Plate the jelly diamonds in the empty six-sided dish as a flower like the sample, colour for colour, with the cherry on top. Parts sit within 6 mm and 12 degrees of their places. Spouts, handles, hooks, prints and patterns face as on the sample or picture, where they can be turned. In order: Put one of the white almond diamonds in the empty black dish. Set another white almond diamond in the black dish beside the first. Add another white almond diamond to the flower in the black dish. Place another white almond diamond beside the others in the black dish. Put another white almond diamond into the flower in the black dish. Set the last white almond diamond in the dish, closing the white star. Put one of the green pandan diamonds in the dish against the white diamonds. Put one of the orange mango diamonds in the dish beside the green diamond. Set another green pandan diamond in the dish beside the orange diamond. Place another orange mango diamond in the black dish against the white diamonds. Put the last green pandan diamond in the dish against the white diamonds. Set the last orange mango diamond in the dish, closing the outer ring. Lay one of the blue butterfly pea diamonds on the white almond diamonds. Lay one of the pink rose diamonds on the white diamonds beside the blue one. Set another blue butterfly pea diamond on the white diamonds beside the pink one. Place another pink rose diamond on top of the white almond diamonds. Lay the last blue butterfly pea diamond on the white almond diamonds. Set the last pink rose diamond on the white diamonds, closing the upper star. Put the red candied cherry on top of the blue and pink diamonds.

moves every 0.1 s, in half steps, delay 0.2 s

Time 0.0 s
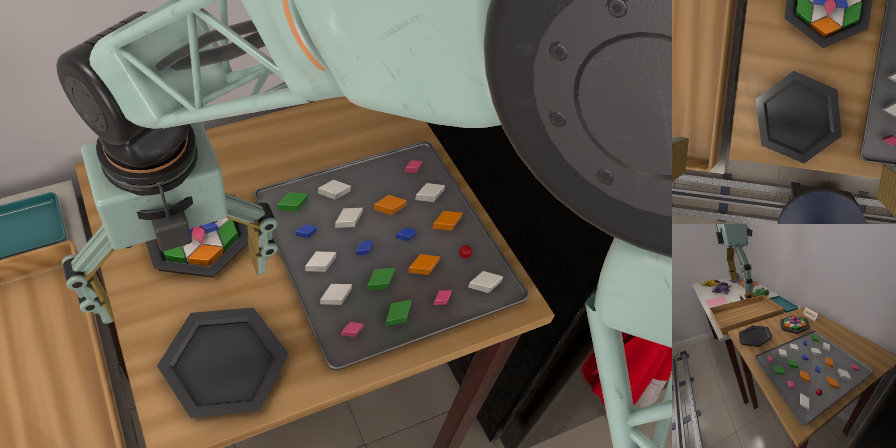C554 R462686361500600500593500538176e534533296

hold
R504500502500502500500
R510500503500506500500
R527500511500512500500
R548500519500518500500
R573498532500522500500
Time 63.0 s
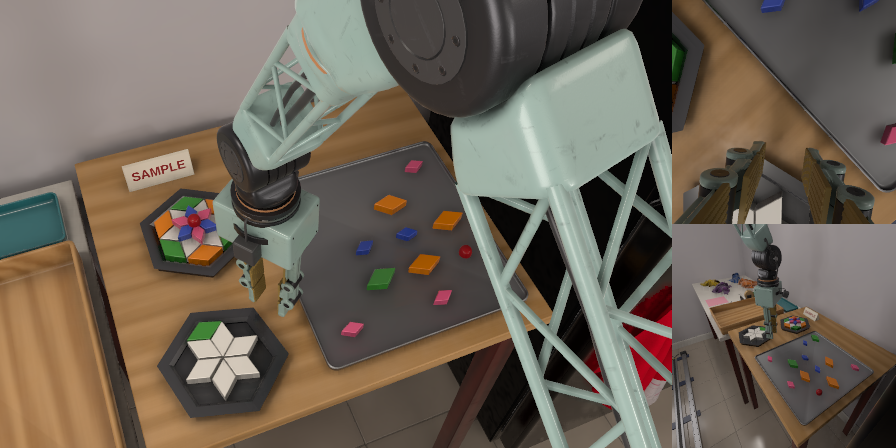C554 R488738391499600500587501451040e528557335

R606500541500508496500
R606500541500508496500
R606500541500508496500
R604502541502508496500
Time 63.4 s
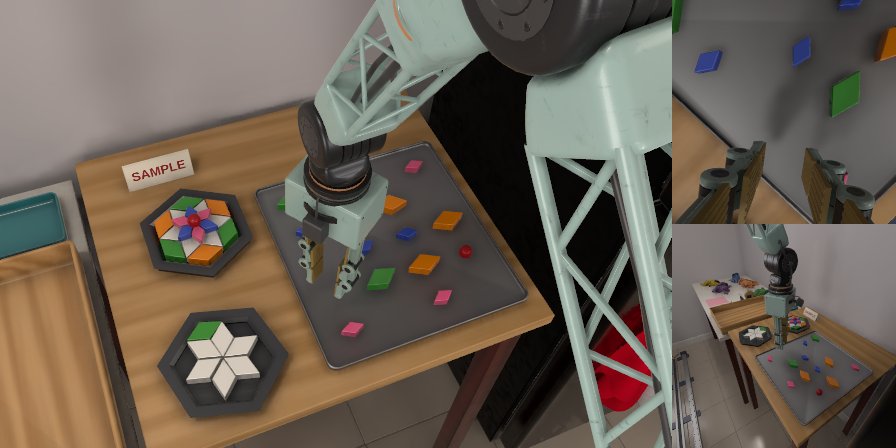C554 R511738400499600499585501447040e542556342

R602504541502508496500
R597506538500508496500
R585508535500508496500
R566508527502506496500
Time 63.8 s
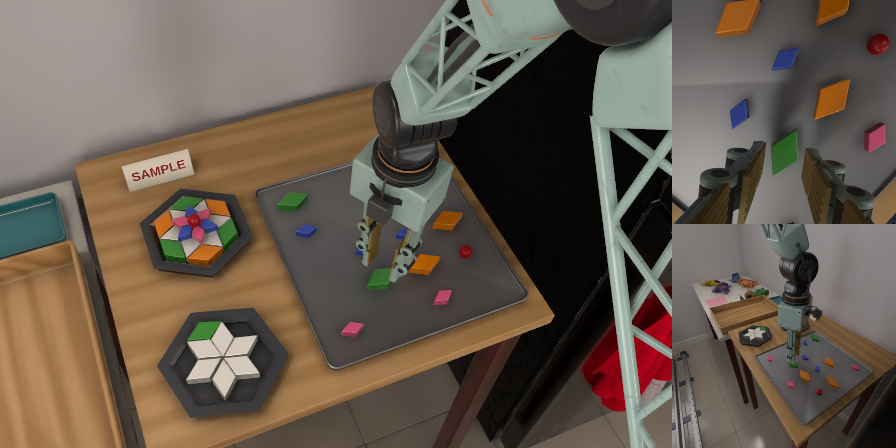C554 R533739409498600500581501442040e556556347

R546506519502504496500
R525506511
R512504505500502496500
R504502500
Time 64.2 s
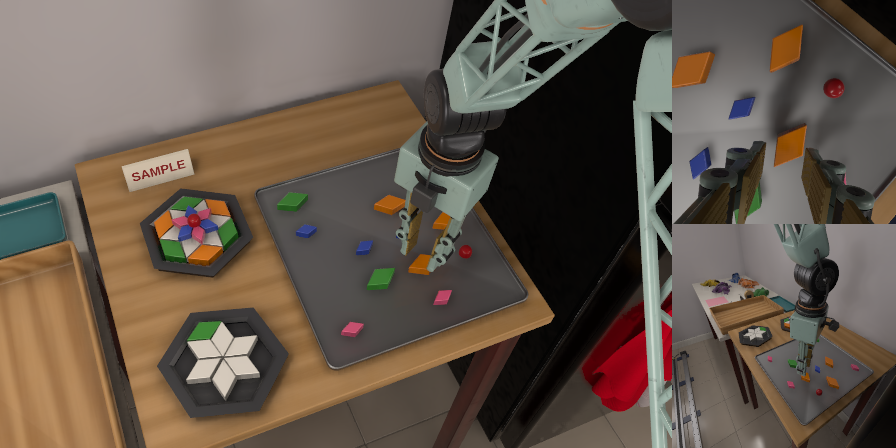C554 R548740414499600500579501438040e565557352

hold
hold
hold
R498508500500498500500
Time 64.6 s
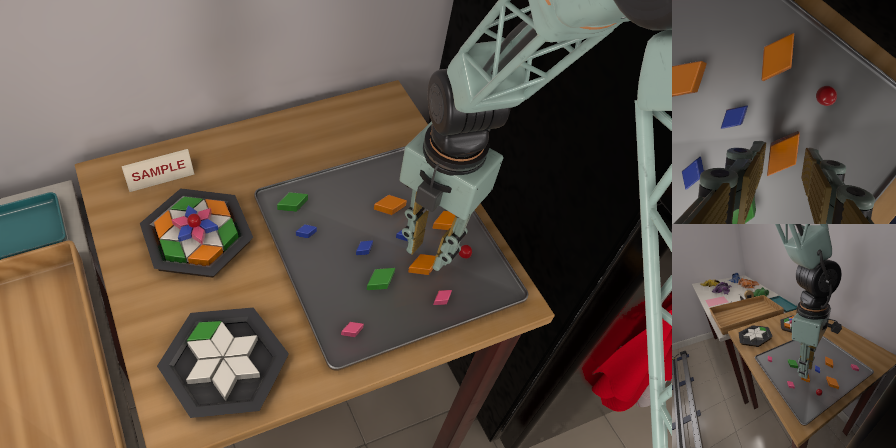C554 R550741415500600500578500438040e565558352

R498518500500496500500
R498524500
R498524500
R500518500
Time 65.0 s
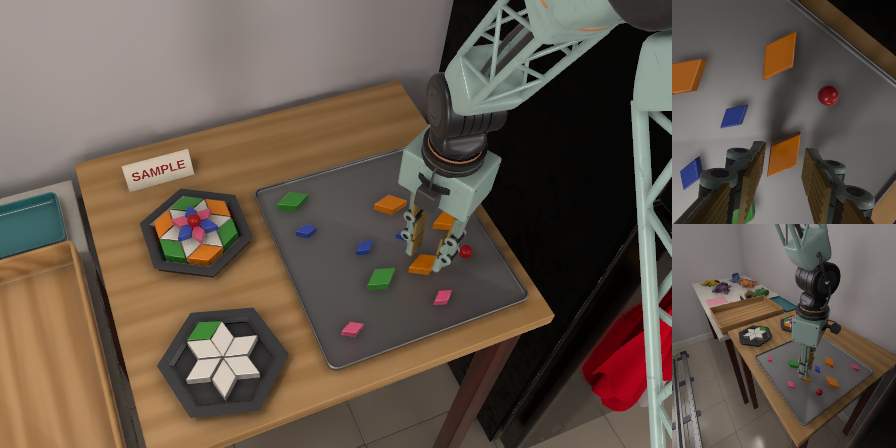C554 R550743415500600500579500439040e564559353

R500514500
R500508500
R500506500
hold
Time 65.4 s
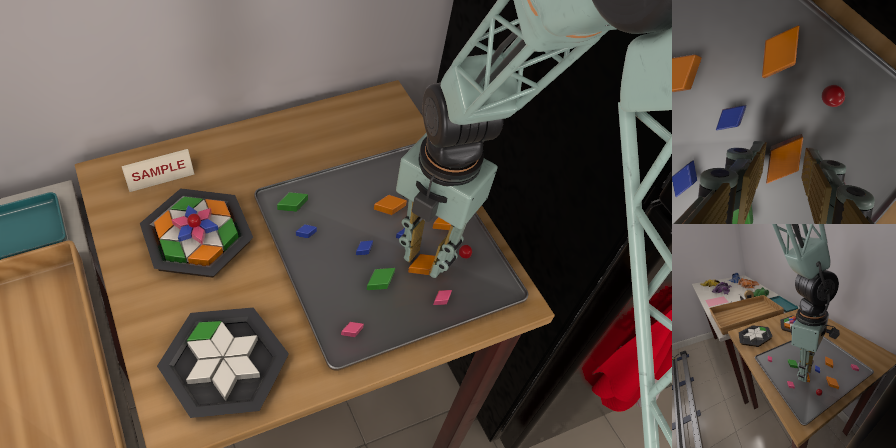C554 R550747415500600500579500439040e564561356

R500500500500498500485
hold
hold
hold
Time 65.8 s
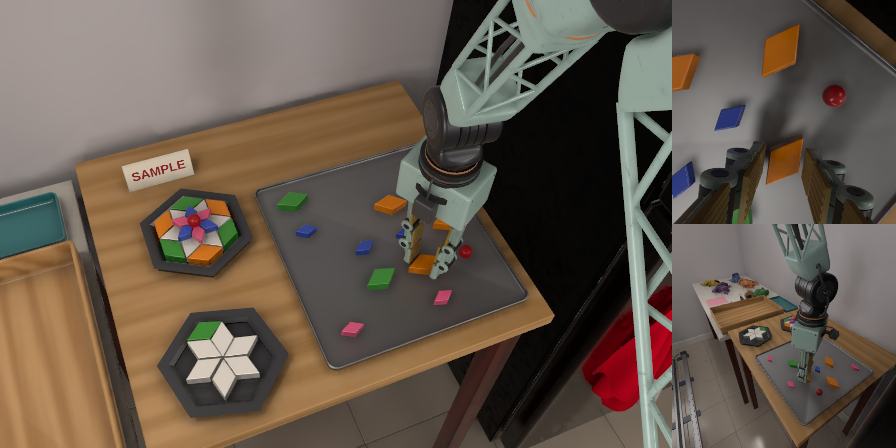C554 R550748415500600500580500439040e563562356

hold
hold
hold
R500494500
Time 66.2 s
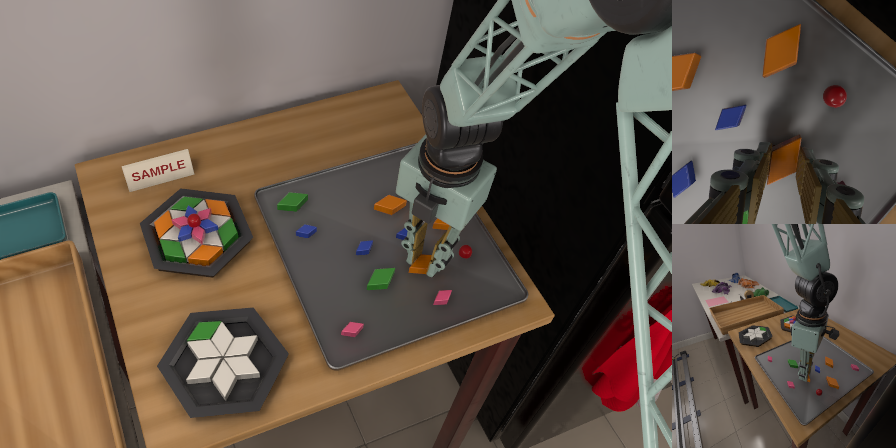C554 R550747415500600500580500440027e563562356

R500488500
R494478497502490500500
R487472493500480500500
R464468482500474500500
